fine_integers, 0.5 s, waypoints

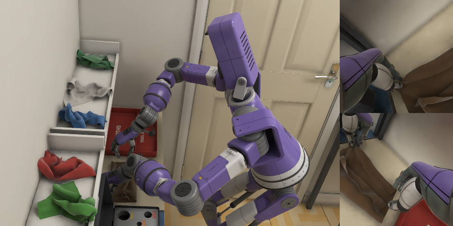R 543 -74 72, 0 1 -100, 96 27 0, 33, tips 15 23 124, 21 71 125, 4 71 125, -13 71 121. L 591 129 45, 5 0 -100, -100 8 -5, 0, tips 15 -38 125, 21 -52 126, 5 -50 126, -12 -47 122. Base. Camera 472 1266 1305, -7 -80 -59, -100 1 9
54319,-7361,7208,-18930,-25054,-84,3308,1528,2291,12450,2127,7096,12523,391,7101,12515,-1274,7126,12132,59145,12921,4485,-21046,22822,-584,0,1542,-3822,12530,2108,-5215,12618,457,-5041,12612,-1230,-4673,12173,0,0,0

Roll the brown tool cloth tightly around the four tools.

54320,-7359,7199,-18933,-25053,-80,3305,1522,2326,12402,2124,7094,12507,389,7079,12520,-1276,7119,12136,57651,12569,6624,-21061,22828,-561,0,1686,-5924,11745,2005,-3937,12130,457,-4414,12314,-1230,-4667,12174,1,10,1
